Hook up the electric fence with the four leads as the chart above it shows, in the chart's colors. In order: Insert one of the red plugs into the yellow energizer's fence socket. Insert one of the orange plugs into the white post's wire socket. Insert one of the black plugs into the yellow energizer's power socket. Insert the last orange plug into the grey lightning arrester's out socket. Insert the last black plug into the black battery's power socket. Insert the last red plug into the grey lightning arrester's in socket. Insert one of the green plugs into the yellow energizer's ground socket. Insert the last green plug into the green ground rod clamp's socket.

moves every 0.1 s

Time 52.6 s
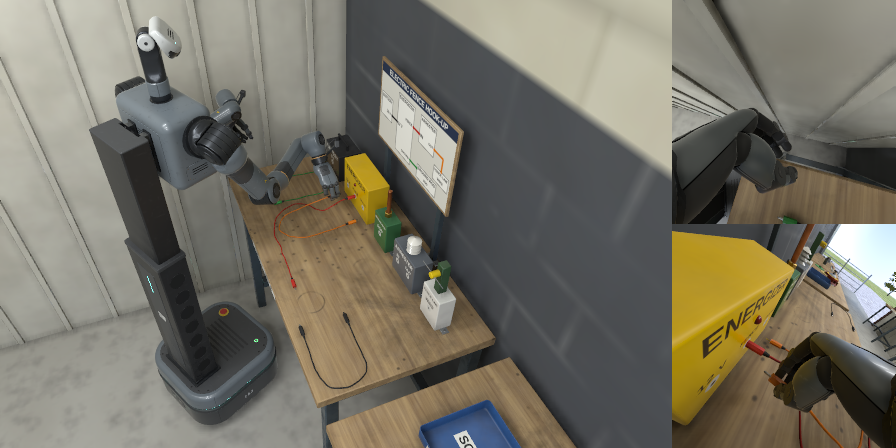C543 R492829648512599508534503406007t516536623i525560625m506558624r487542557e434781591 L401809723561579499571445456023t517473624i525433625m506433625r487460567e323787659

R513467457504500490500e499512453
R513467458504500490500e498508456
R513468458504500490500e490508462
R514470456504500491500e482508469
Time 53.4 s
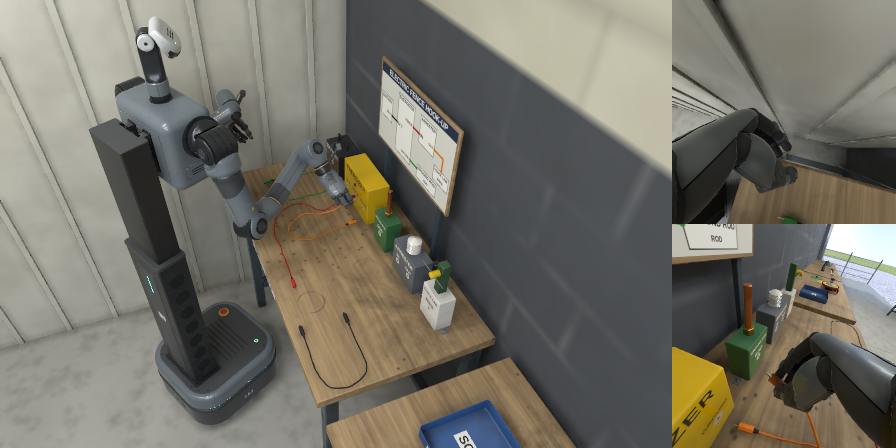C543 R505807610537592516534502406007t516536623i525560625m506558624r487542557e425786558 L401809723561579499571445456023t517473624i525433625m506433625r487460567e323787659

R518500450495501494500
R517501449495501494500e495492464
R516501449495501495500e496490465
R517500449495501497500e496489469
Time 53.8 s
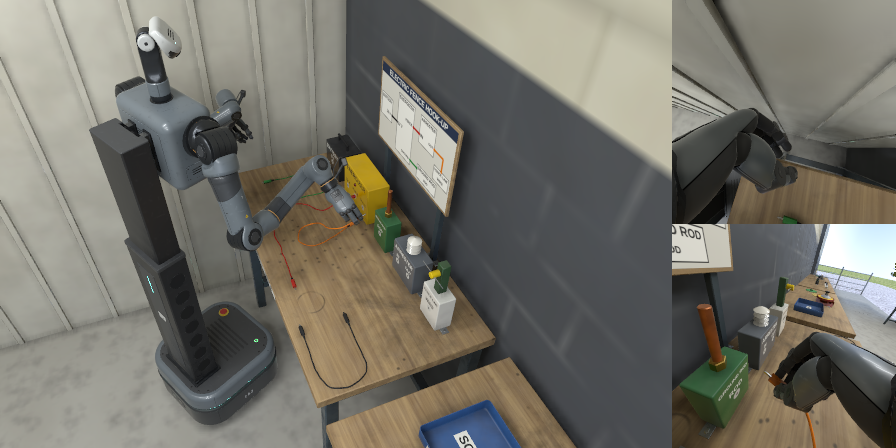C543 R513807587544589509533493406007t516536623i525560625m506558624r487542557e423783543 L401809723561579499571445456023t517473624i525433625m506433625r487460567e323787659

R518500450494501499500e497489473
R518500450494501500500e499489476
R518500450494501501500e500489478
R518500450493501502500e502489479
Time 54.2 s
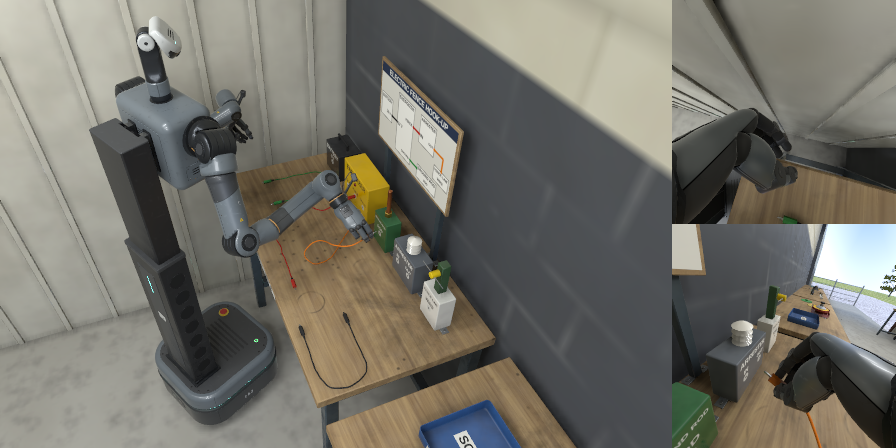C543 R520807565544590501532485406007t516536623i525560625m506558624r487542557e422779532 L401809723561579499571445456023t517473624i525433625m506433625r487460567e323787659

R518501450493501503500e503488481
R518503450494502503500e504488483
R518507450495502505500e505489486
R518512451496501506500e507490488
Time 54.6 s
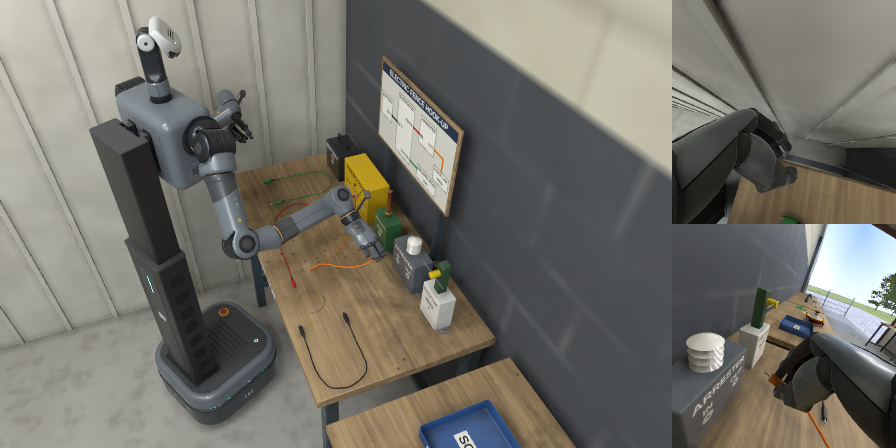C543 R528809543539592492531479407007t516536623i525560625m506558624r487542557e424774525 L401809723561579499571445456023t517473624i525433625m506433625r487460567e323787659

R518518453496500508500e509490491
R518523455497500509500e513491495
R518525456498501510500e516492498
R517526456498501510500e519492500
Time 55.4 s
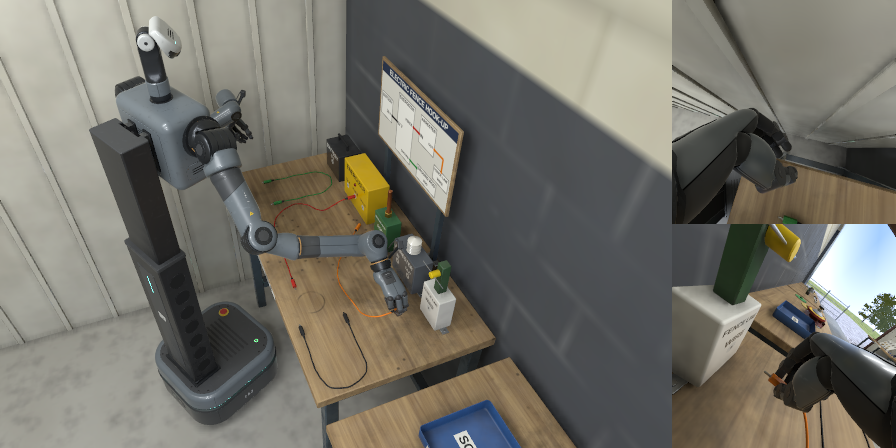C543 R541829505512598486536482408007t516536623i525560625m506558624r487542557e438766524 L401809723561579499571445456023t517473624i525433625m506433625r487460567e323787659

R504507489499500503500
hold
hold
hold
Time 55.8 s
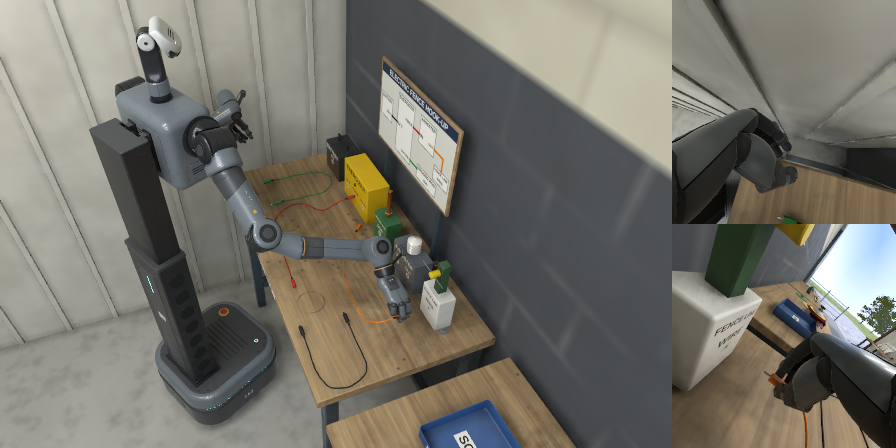C543 R542830502509598485536483408007t516536623i525560625m506558624r487542557e441766526 L401809723561579499571445456023t517473624i525433625m506433625r487460567e323787659

hold
R508502503500499499500
R516503506
R522502509500498499500
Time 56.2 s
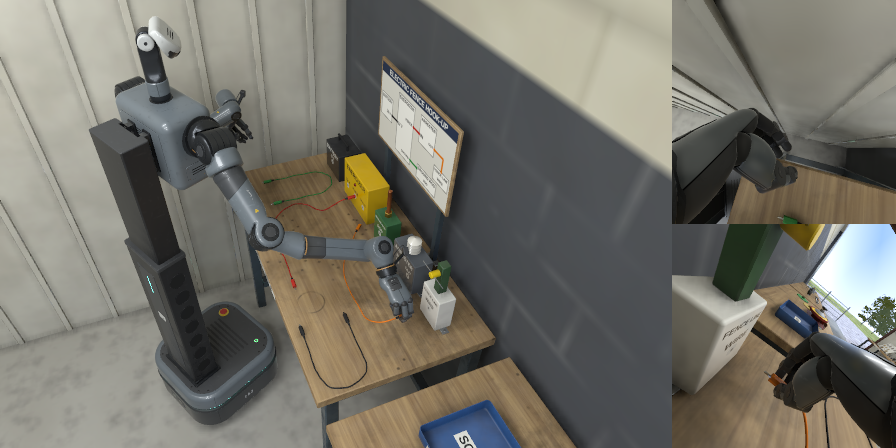C543 R545831503510598485537482409007t516536623i525560625m506558624r487542557e444766528 L401809723561579500571445456023t517473624i525433625m506433625r487460567e323787659

R524502509
R522500508500499499500m500481489r500501500
R518499507
R513499506
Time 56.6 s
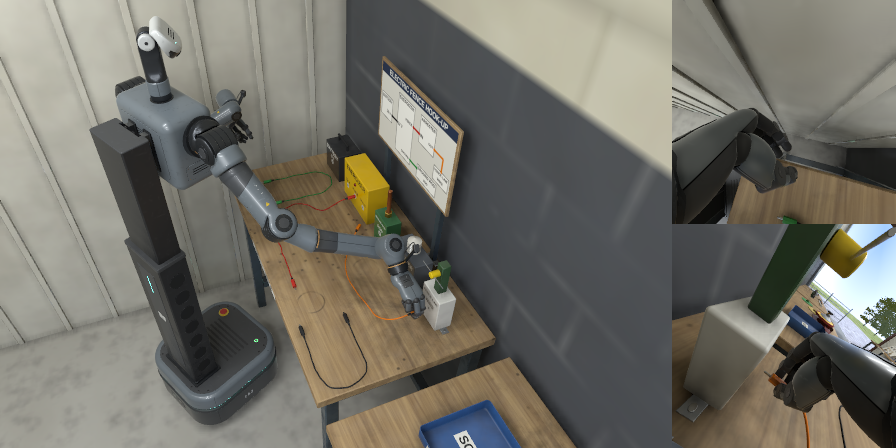C543 R555832506511598485538482409007t516536623i525560625m506558624r486543557e452764536 L401809723561579499571445456023t517473624i525433625m506433625r487460567e323787659

R509499504
R506500502
R505500502
R504499502
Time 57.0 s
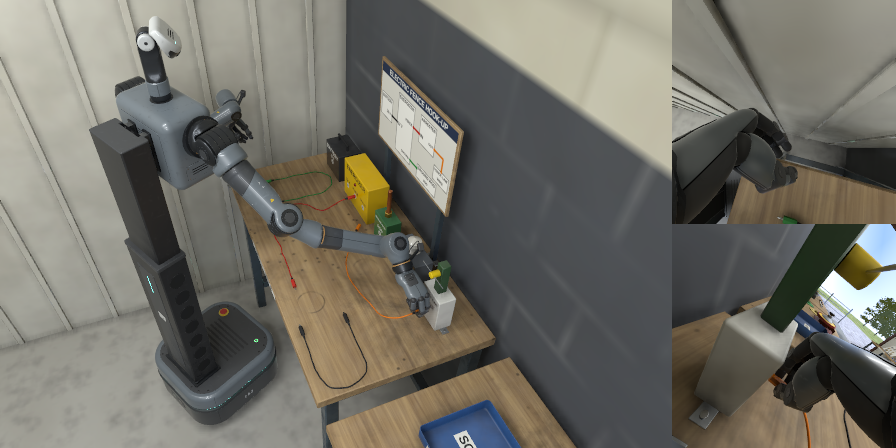C543 R558832507511598485538482409007t516536623i525560625m506558624r486543557e456763539 L401809723561579499571445456023t517473624i525433625m506433625r487460567e323787659

R503499502
R502500501
hold
hold
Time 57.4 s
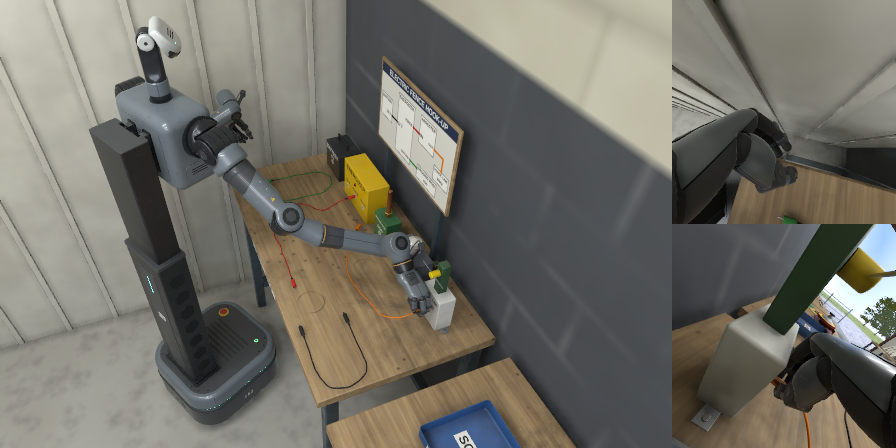C543 R559831508511598485538482409007t516536623i525560625m506558624r486543557e457763540 L401809723561579499571445456023t517473624i525433625m506433625r487460567e323787659

R503500502501500498500
R506500503502499497500
R507500505501499497500
R508500506
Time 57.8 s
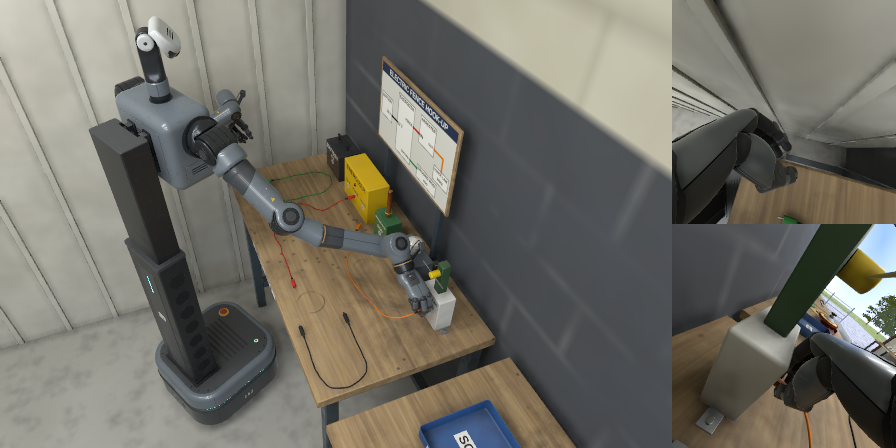C543 R560831508514598487538482409007t515536623i525559624m506558624r486543557e457763541 L401809722561579499571445456023t517473624i525433625m506433625r487460567e323787659

R507500506
R506499506 L501501501
R506500506501499499500 L501501501
R506500506
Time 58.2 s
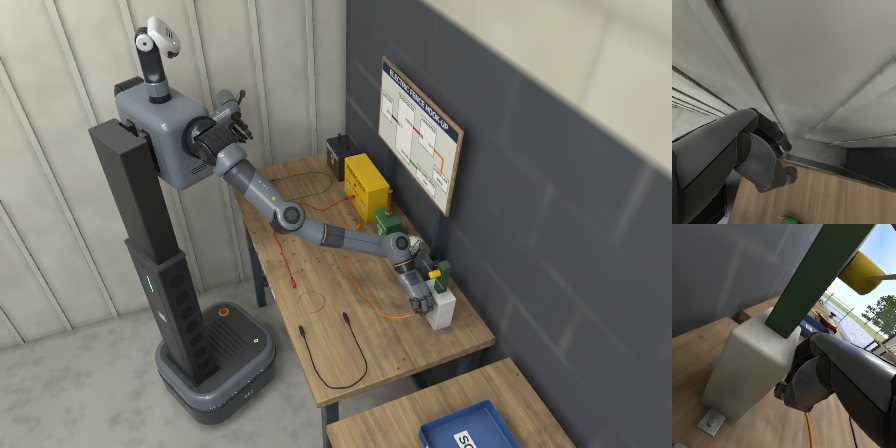C543 R560831508514598486537482409007t515536623i525559624m506558624r486543557e458763541 L401809722561579499571445456023t517473624i525433625m506433625r487460567e323787659

hold
hold
Rt509537480m500480488
hold
R506499507501499500500
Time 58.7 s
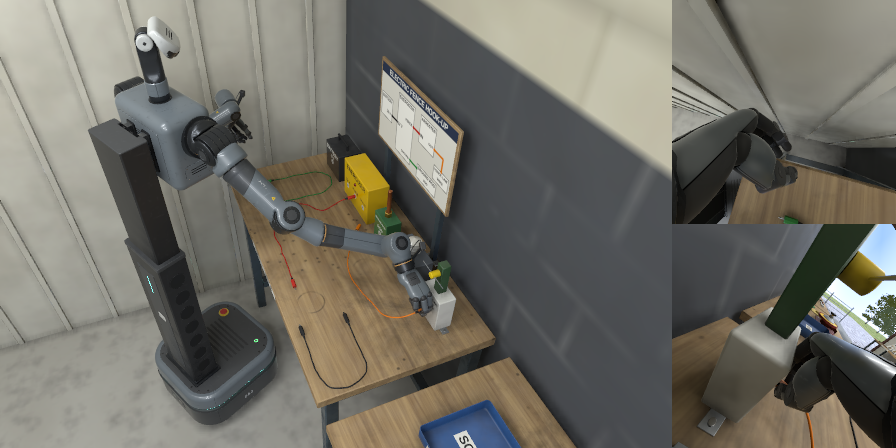C543 R560831508514598486537482409007t515536623i525560625m506558624r486543557e458763542 L401809722561579499571445456023t517473624i525433625m506433625r487460567e323787659

hold
hold
R507500507
hold
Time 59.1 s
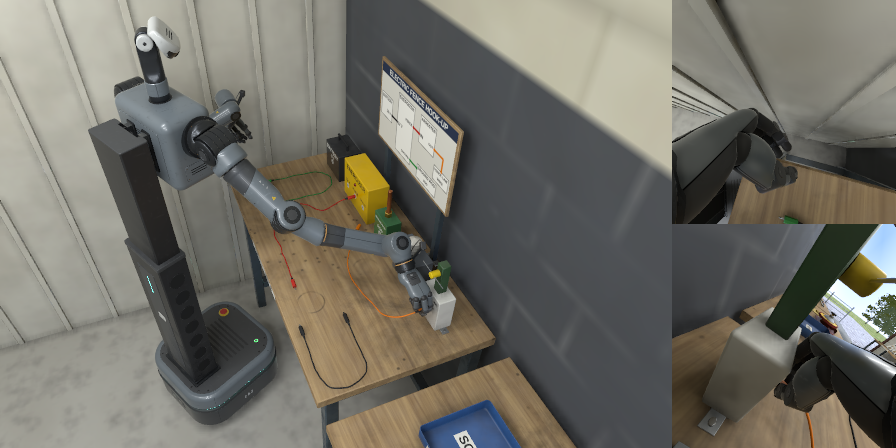C543 R560831508513598487537483409007t515536623i525560625m506558624r486543557e458763542 L401809722561579500571445456023t517473624i525433625m506433625r487460567e323787659

hold
hold
R506500507500498499500
R506500506500496499500
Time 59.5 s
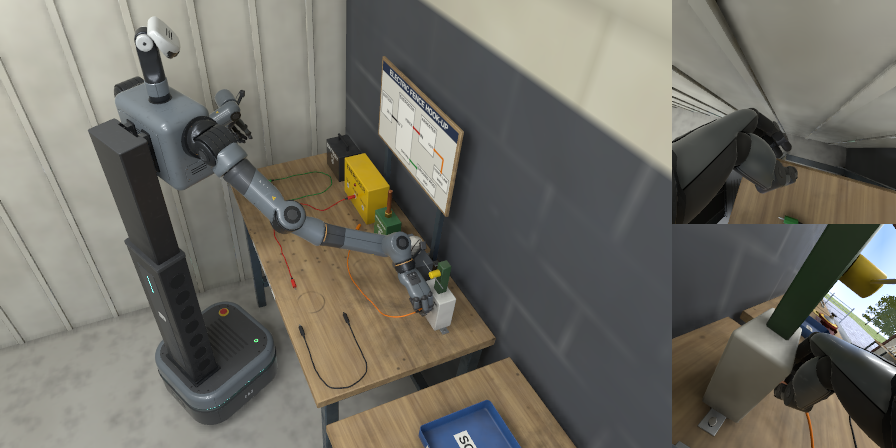C543 R561831508514598486538482409007t516536623i525560625m506558624r486543557e458763542 L401809722561579500571445456023t517473624i525433625m506433625r487460567e323787659

R506500506
R506499505501497500500 L503501501
R506499506
R506500506
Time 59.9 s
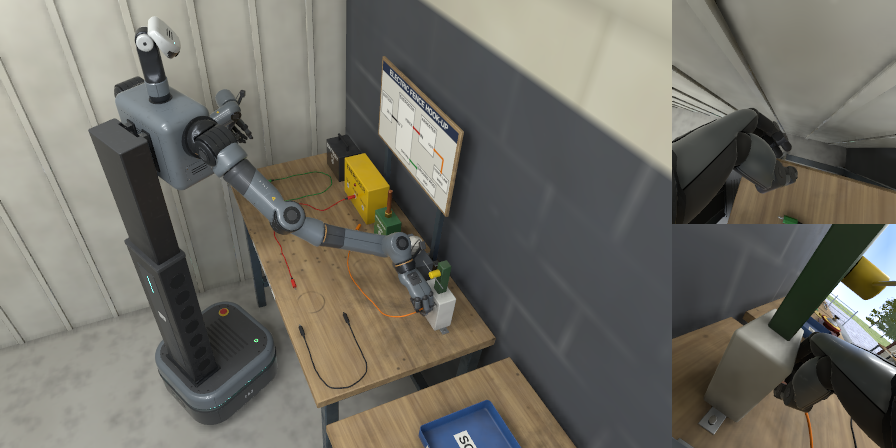C543 R561831508513598487541482410007t516536623i525560625m506558624r486543557e458763541 L401809722561579500571445456023t517473624i525433625m506433625r487460567e323787659

R506500507
hold
hold
R507500507
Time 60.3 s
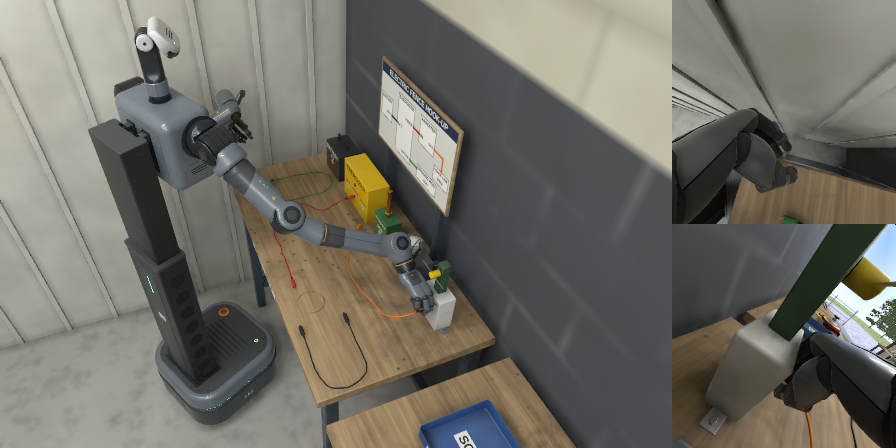C543 R561831508513598487541482410007t516536623i525560625m506558624r486543557e458762541 L401809722561579500571445456023t517473624i525433625m506433625r487460567e323787659

R507500508
R507500508501499498500
R507500507
R503500504
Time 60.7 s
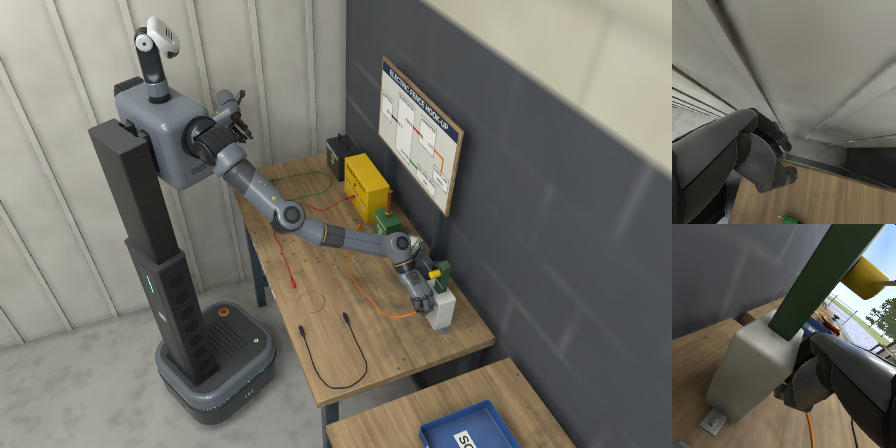C543 R561831508514598487541482410006t516536623i525560625m506558624r486543557e458763542 L401809722561579500571445456023t517473624i525433625m506433625r487460567e323787659

R500499502500499500500
R499500501500499501500
R499500501
R499500501 L499500501
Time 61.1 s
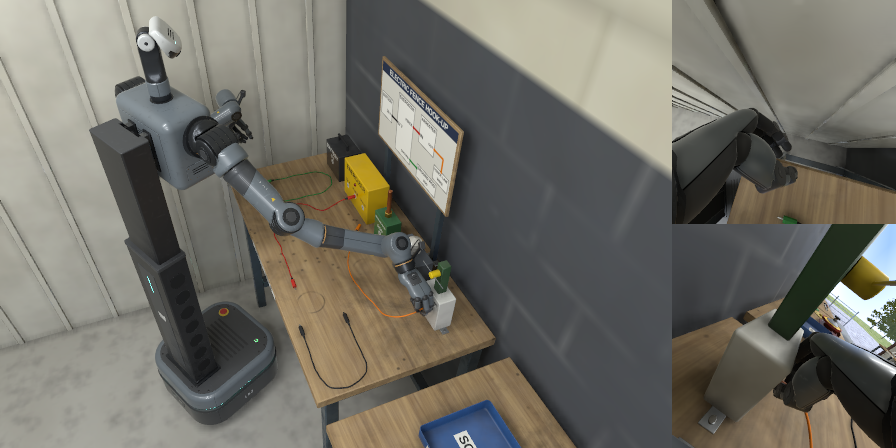C543 R561831508513598487542482411006t517536623i525560625m506558624r486543557e457763540 L401809723561579500571445457023t517473624i525433625m506433625r487460567e323787659

R499500501
R499500501 L500500500
R499500501 L501500500
Rt506529487i499484494m500485493
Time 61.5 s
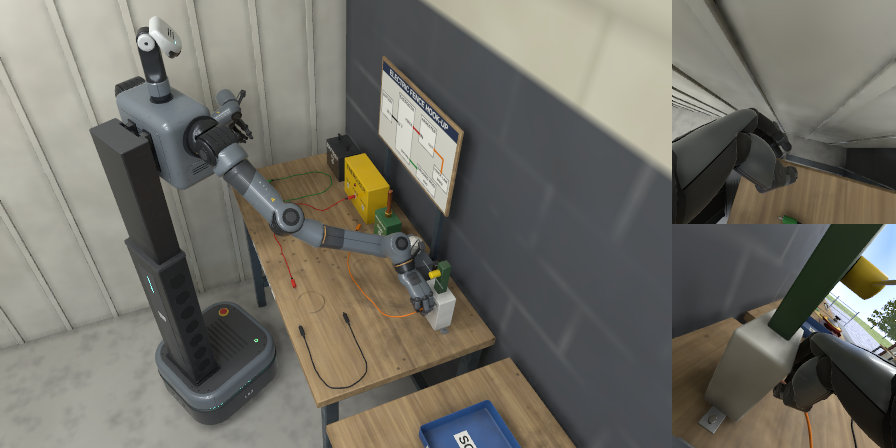C543 R561831508514598487542483411007t517536623i525560625m506558624r486543557e457763540 L401809723561579500571445457023t517473624i525433625m506433625r487460567e323787659

Rt502511497i500494498m500495498
R500500501t500499500i500501500m500501500
R500500501i500501500
R499500501t500499500i500502500m500502500
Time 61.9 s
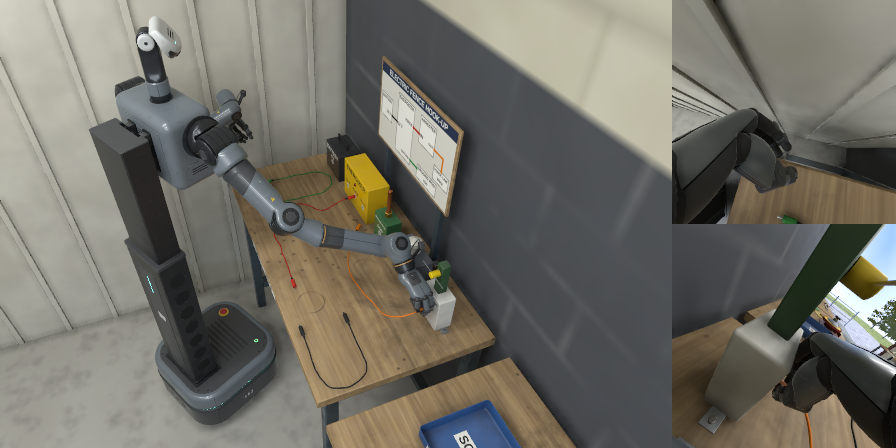C543 R561831508514598487542483411011t517534623i525562625m506560624r486543557e457763540 L401809723561579500571445456023t517473624i525433625m506433625r487460567e323787659

Rt500498500i500502500m500502500
R499500501t500494500i500505500m500505500r500499501 L499500500
R496496501t500493500i501506500m500507500r500499505
R492491499t500495500i500504500r500497507 L499500501
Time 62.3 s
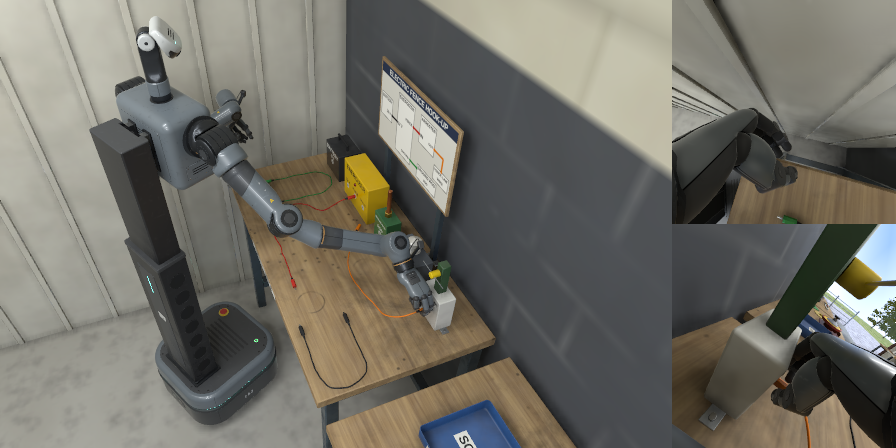C543 R560830509514598487542483411022t517528623i525567625m506566624r487542559e455763538 L401809723561579499571445456023t517473624i525433625m506433625r487460567e323787659

R484487495501500496500i500500499m500502500r500498507e476502471
R476486493503500493500r500499505
R470488490504500490500i500499500r500500503
R469490489505500488500r500500502
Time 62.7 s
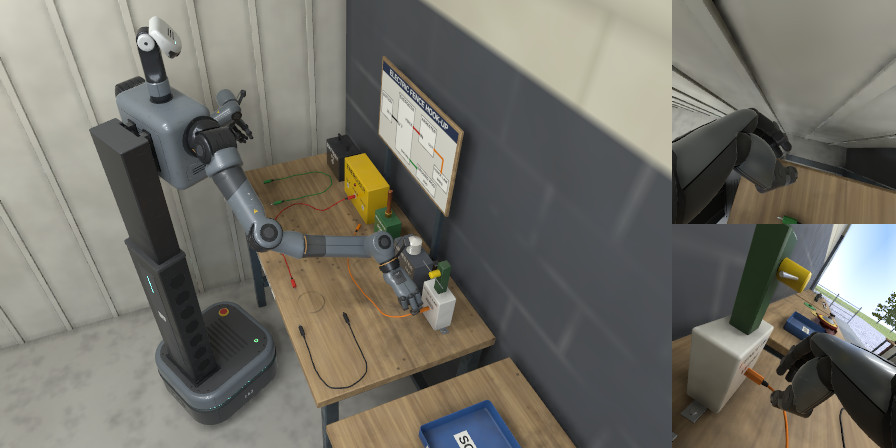C543 R550825506525596491540482410023t517527623i525567625m506567624r487540566e442765525 L401809723561579499571445456023t517473624i525433625m506433625r487460567e323787659

R472493490505500489500
R477494492504500491500
R487497495502500495500
hold
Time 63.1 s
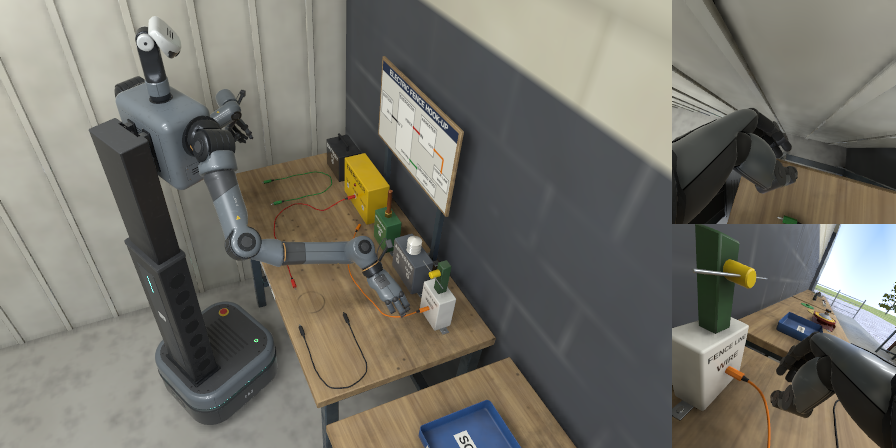C543 R542822503536593496538481409023t517527623i525567625m506567624r487540566e427766518 L401809723561579499571445456023t517473624i525433625m506433625r487460567e323787659

hold
hold
R496501500500497502500
R491502500499492505500
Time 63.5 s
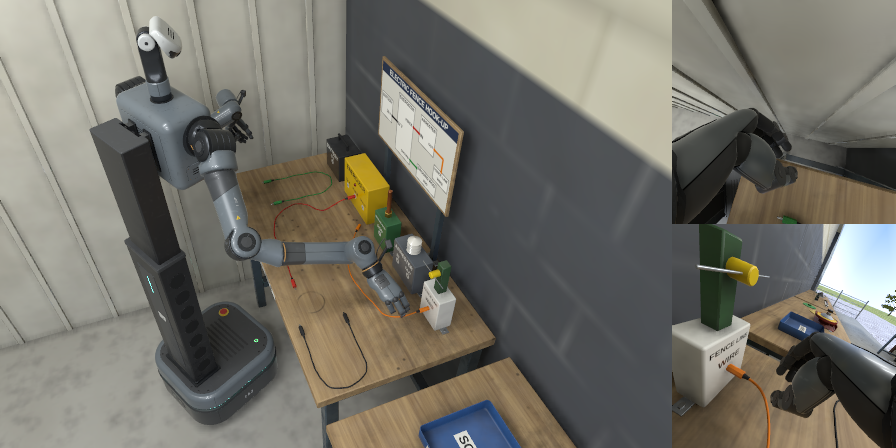C543 R541823503534594497541482411023t517527623i525567625m506567624r487540566e427766517 L401809723561580499571445456023t517473624i525433625m506433625r487460567e323787659

R486501499499488507500
R482500499499485509500e486482479
R479497498499484509500
R477493497499483509500
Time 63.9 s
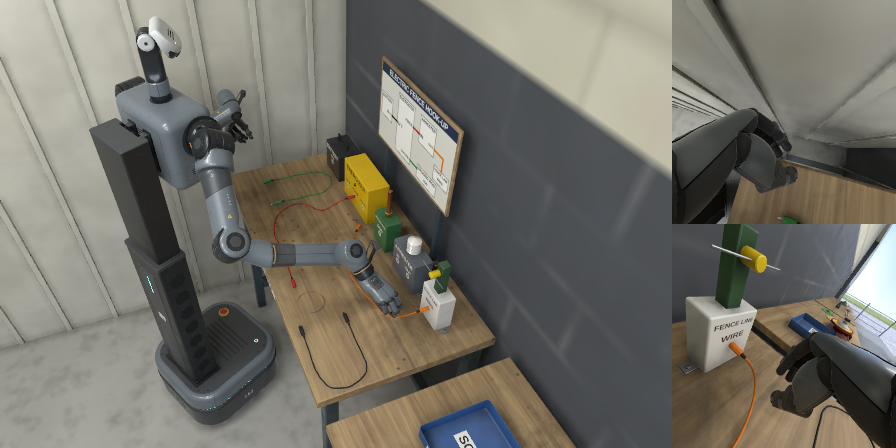C543 R533822503522598501562487422023t517527623i525567625m506567624r487540566e421759509 L401809723561579499571445456023t517473624i525433625m506433625r487460567e323787659

R474489496499483508500
R472486496499482507500
R470483495498482506500
R470482495498482505500e473467482
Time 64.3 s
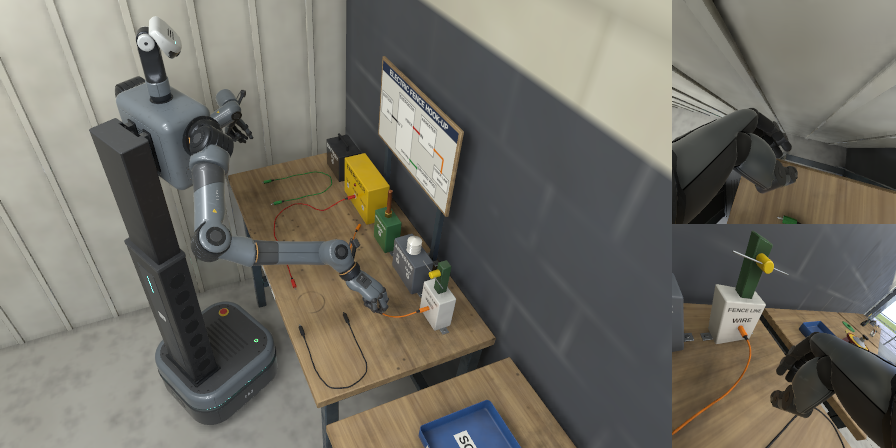C543 R520816501511599503581493442023t517527623i525567625m506567624r487540566e410747500 L401809723561579499571445456023t517473624i525433625m506433625r487460567e323787659

R470481494497482504500e469476489
R469480493497482503500e465483494
R470480493497482502500e465485497
R471482494496481501500e466487500
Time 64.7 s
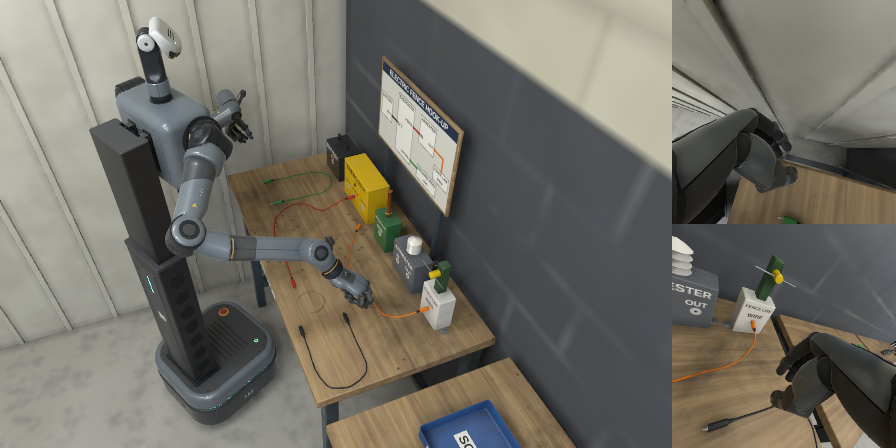C543 R507807498507600500594494466023t517527623i525567625m506567624r487540566e396738497 L401809723561579499571445456023t517473624i525433625m506433625r487460567e323787659

R474485494495481500500e466498506
R476489494494482499500e466510512
R480494495494483498500e472512513
R484499497494483497500e478511512
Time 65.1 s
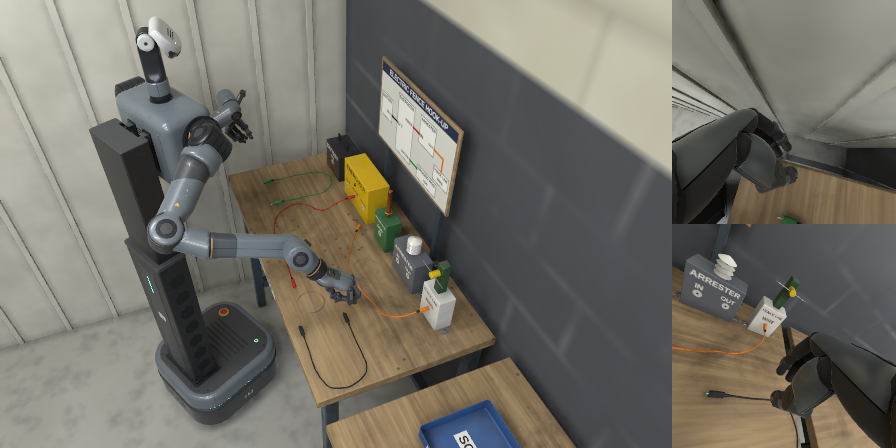C543 R497803496510599494599490493023t517527623i525567625m506567624r487540566e382740501 L401809723561579499571445456023t517473624i525433625m506433625r487460567e323787659

R490508498492483496500e485513512
R496516500491483495500e491517512
R503527502491484494500e499524513
R509537504491486493500e506530514
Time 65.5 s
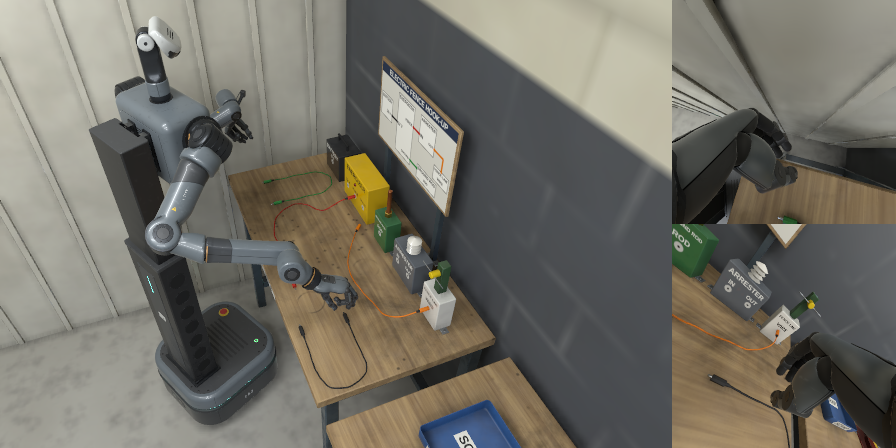C543 R497812496520597485597482518023t517527623i525567625m506567624r487540566e378747506 L401809723561579499571445456023t517473624i525433625m506433625r487460567e323787659

R516544506491488493500e514530513
R519545507491489494500e520526510
R517537507493492495500e519519507
R512526505495495496500
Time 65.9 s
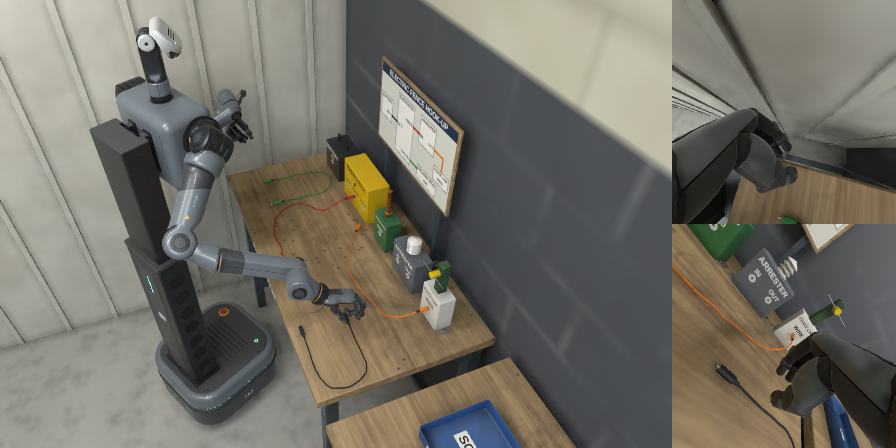C543 R504829498531593478591478534023t517527623i525567625m506567624r487540567e385758510 L401809723561580499571445456023t517473624i525433625m506433625r487460567e323787659

R506513502
hold
hold
hold
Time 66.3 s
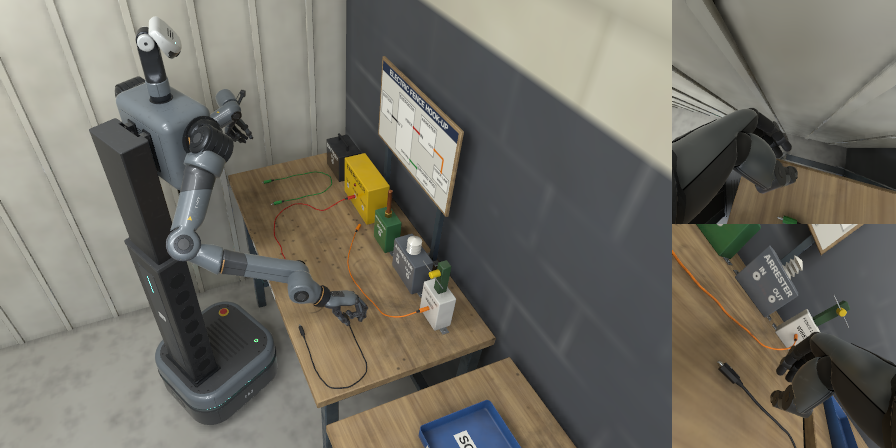C543 R505831498532592477591477535023t517527623i525567625m506567624r487540566e387760511 L401809723561579499571445456023t517473624i525433625m506433625r487460567e323787659

R498503505503501505500
R496506510507502509500
R496508513509502512500
R496509513510502513500
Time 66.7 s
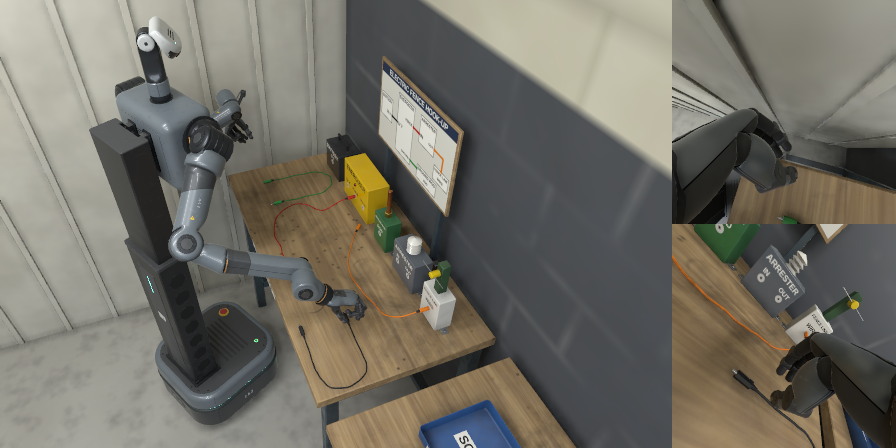C543 R503834503519597486594486531023t517527623i525567625m506567624r487540566e389758509 L401809723561579499571445456023t517473624i525433625m506433625r487460567e323787659

R496511513510503514500
R496514512509503514500
R497517510509502512500
R498519506508502510500
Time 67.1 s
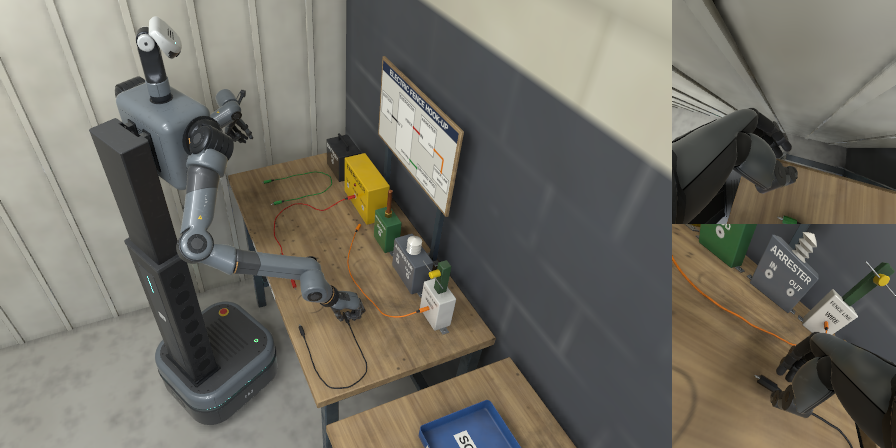C543 R501841508500600500596500526023t517527623i525567625m506567624r487540567e397756506 L401809723561579499571445456023t517473624i525433625m506433625r487460567e323787659

R500515503505501507500
R501510501
R500506500
R499503500
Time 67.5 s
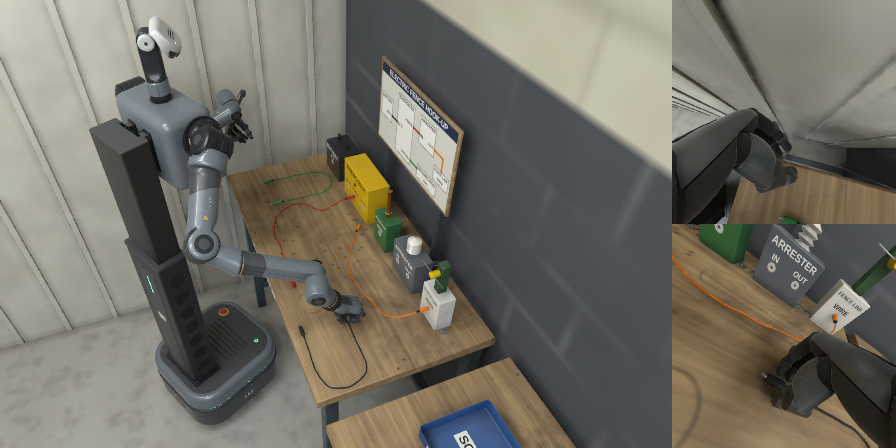C543 R501844509496600503597503526023t517527623i525566625m506566624r487540567e401757506 L401809723561579499571445456023t517473624i525433625m506433625r487460567e323787659

hold
R499504500
Rm500501501
Rm500501501
R499503500i500501500
R498501500
R498500501
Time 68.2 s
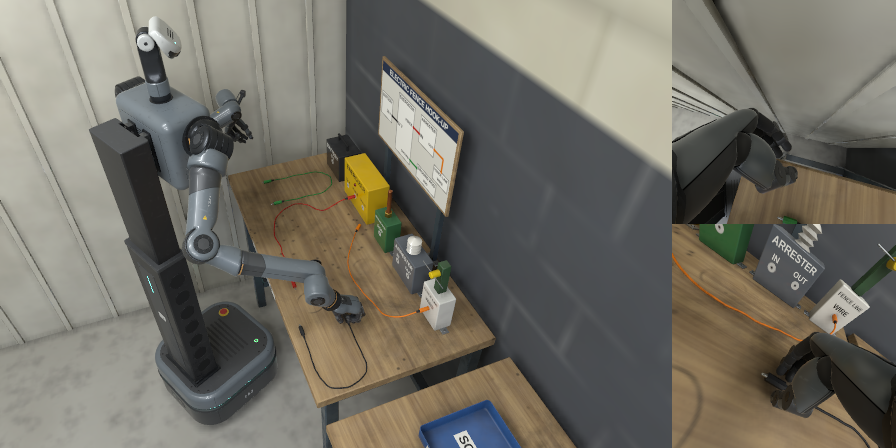C543 R501844509496600503597503526023t517527623i525567625m506567624r487540567e401757506 L401809723561579499571445456023t517473624i525433625m506433625r487460567e323787659

Rm500501501
R499502501
hold
hold
